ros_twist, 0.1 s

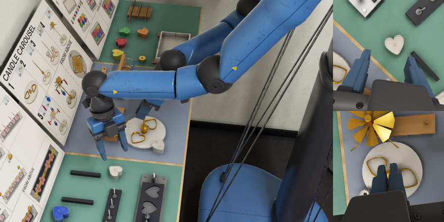R 468 106 910, 40 5 -91, 12 -99 0, 7. L 524 261 903, -20 18 -96, 81 58 -6, 56. Base. Camera 296 1131 1954, 6 -71 -70, -99 -12 3

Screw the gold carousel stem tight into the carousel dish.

right_twist: {linear: {x: -0.006, y: -0.025, z: 0.036}, angular: {x: 0.00, y: -0.01, z: 0.06}}
right_gripper: {position: 0.000}
left_twist: {linear: {x: 0.000, y: 0.000, z: 0.000}, angular: {x: 0.00, y: 0.00, z: 0.00}}
left_gripper: {position: 0.056}
cmd_vel: {linear: {x: 0.000, y: 0.000}, angular: {z: 0.00}}
